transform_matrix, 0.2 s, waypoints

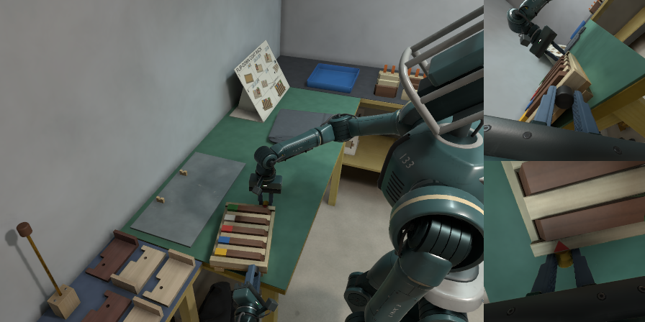R 512 -127 45, -1 0 -100, 98 18 -1, 24. L 457 161 39, 19 -98 0, -43 -8 -90, 25. Base. Camera 219 814 989, 30 -74 -60, -94 -35 -3
right matrix: -0.184 0.983 -0.006 0.512 0.983 0.184 0.002 -0.127 0.003 -0.005 -1.000 0.045; gripper: 0.024
left matrix: -0.882 -0.430 0.193 0.457 -0.174 -0.083 -0.981 0.161 0.438 -0.899 -0.002 0.039; gripper: 0.025
base: 0.000 0.000 0.000

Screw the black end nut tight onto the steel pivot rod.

right matrix: -0.184 0.983 -0.005 0.511 0.983 0.184 0.011 -0.123 0.012 -0.003 -1.000 0.047; gripper: 0.000
left matrix: -0.885 -0.423 0.193 0.456 -0.173 -0.085 -0.981 0.159 0.432 -0.902 0.002 0.039; gripper: 0.001
